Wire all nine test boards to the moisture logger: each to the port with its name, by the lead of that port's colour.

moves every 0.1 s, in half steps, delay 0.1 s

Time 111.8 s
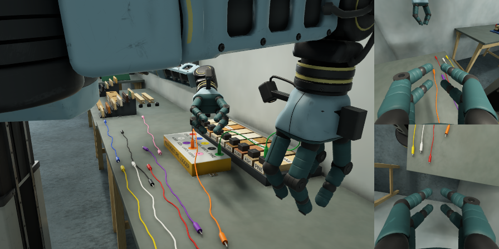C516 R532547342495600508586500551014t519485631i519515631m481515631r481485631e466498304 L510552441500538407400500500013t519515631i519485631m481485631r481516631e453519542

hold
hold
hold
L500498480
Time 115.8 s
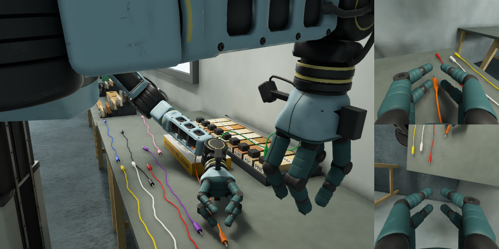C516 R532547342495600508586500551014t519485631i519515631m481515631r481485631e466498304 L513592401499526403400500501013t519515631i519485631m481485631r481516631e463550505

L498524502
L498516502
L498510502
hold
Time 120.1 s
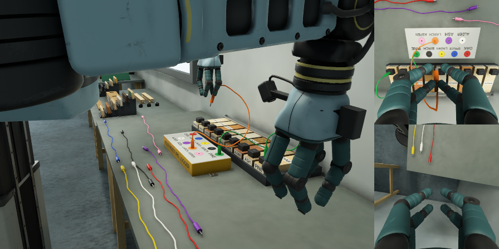C516 R532547343495600508586500551014t519485631i519515631m481515631r481485631e466498304 L514545522501600499471502596013t519515631i519485631m481491630r481509630e442497550

L498538667509534465500
L497550658507532467500
L498570626507526473500
L498586590506520478500
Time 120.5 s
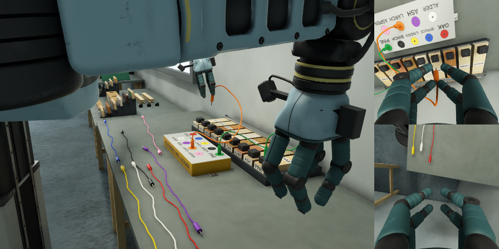C516 R532547343495600508586500551014t519485631i519515631m481515631r481485631e466498304 L515551550522598500491502600013t519515631i519485631m481491630r481509630e427497552

L497586550503512486500
L496574524503506492500
L495554506
L498536502
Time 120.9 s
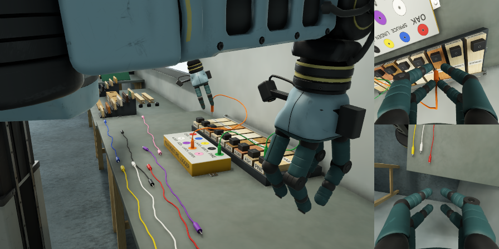C516 R532547343495600508586500551014t519485631i519515631m481515631r481485631e466498304 L516565561531595499500501600013t519515631i519485631m481491630r481509630e424498552

L498522500
hold
L498504500
L498502500
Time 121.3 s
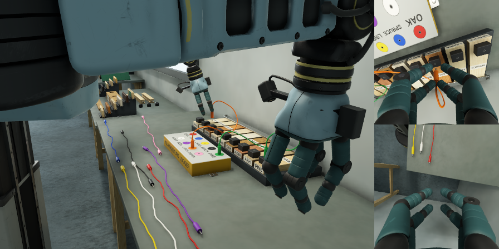C516 R532547343495600508586500551014t519485631i519515631m481515631r481485631e466498304 L516570562531595500500500600013t519515631i519485631m481491630r481509630e425498552

hold
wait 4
L498498498
L498498496
hold
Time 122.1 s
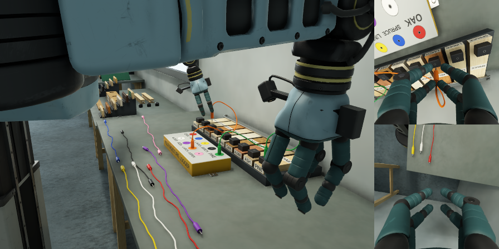C516 R532547343495600508586500551014t519485631i519515631m481515631r481485631e466498304 L516571562531595500500500600013t519515631i519485631m481491630r481509630e425498552

hold
hold
L498508498
L498518496
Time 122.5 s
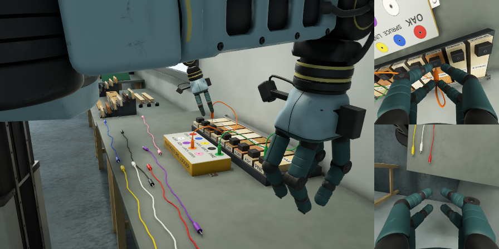C516 R532547343495600508586500551014t519485631i519515631m481515631r481485631e466498304 L516571561531595500500500600013t519515631i519485631m481491630r481509630e425498552

L498520496
L498516496
L498510498
L498508498
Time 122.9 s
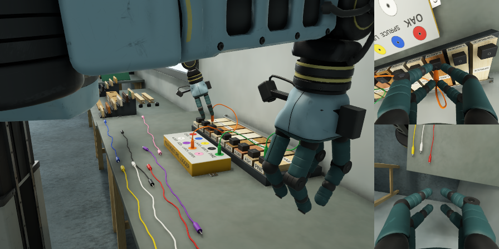C516 R532547343495600508586500551014t519485631i519515631m481515631r481485631e466498304 L516574561531595500500500600013t519515631i519485631m481491630r481509630e426499552

L498508500
L498508500
hold
hold
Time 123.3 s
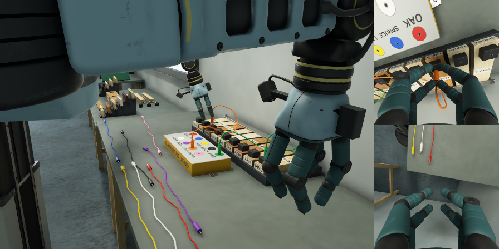C516 R532547343495600508586500551014t519485631i519515631m481515631r481485631e466498304 L516575561532595500500500600013t519515631i519485631m481491630r481509630e426499552

hold
L498504498
L498508496
L498512496
L498516498
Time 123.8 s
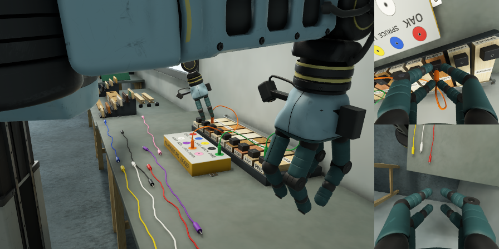C516 R532547343495600508586500551014t519485631i519515631m481515631r481485631e466498304 L516576560532595500500500600013t519515631i519485631m481491630r481509630e426499552

L498516500
L498520500
L498522502
L498524502
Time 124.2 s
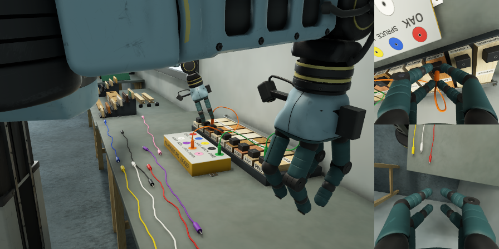C516 R532547342495600508586500551014t519485631i519515631m481515631r481485631e466498304 L516578560532595500500500600013t519515631i519485631m481491631r481508630e427500552

L498528502
L500528500
L498526500
L498524500
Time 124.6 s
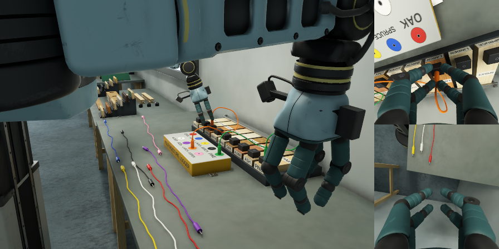C516 R531547342495600508586500551014t519485631i519515631m481515631r481485631e466498304 L516579560533594500500500600013t519515631i519485631m481491630r481509629e427500552

L498516500
L498508502
L500500502
L500494500
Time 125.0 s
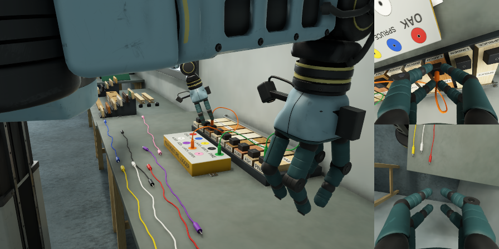C516 R532547342495600508586500551014t519485631i519515631m481515631r481485631e466498304 L516579560533594500500500600013t519515631i519485631m481491630r481509629e427500552

L500492500
L498492500
L498492500
Lm500510496
